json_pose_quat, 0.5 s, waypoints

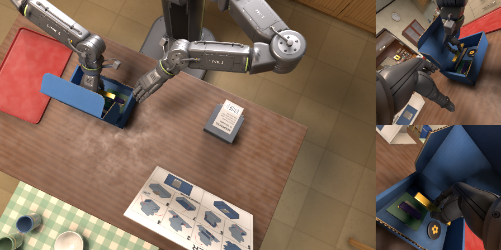R 516 -50 109, 0 0 -100, 100 4 0, 12, tips 12 24 104, 18 48 106, 6 48 105, -9 36 47, -18 35 42. L 441 118 176, 17 -12 -98, -81 55 -21, 81, tips 13 11 103, 18 -88 104, 4 -89 105, -10 -90 102, -24 -87 86. Base. Camera 607 341 1047, -12 -5 -99, -41 91 1
{"right": {"position": [0.516, -0.050, 0.109], "rotation": [0.000, 0.694, 0.720, -0.002], "gripper": 0.012, "thumb": [0.012, 0.024, 0.104], "index": [0.018, 0.048, 0.106], "middle": [0.006, 0.048, 0.105], "ring": [-0.009, 0.036, 0.047], "little": [-0.018, 0.035, 0.042]}, "left": {"position": [0.441, 0.118, 0.176], "rotation": [0.048, -0.464, 0.880, -0.091], "gripper": 0.081, "thumb": [0.013, 0.011, 0.103], "index": [0.018, -0.088, 0.104], "middle": [0.004, -0.089, 0.105], "ring": [-0.010, -0.090, 0.102], "little": [-0.024, -0.087, 0.086]}, "base": [0.000, 0.000, 0.000]}

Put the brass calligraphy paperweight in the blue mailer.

{"right": {"position": [0.541, -0.020, 0.031], "rotation": [0.002, 0.700, 0.715, 0.002], "gripper": 0.000, "thumb": [0.015, 0.052, 0.093], "index": [0.017, 0.032, 0.099], "middle": [0.005, 0.037, 0.099], "ring": [-0.009, 0.035, 0.047]}, "left": {"rotation": [0.048, -0.464, 0.880, -0.092], "thumb": [0.013, 0.010, 0.104], "index": [0.018, -0.090, 0.104], "middle": [0.004, -0.089, 0.106]}}
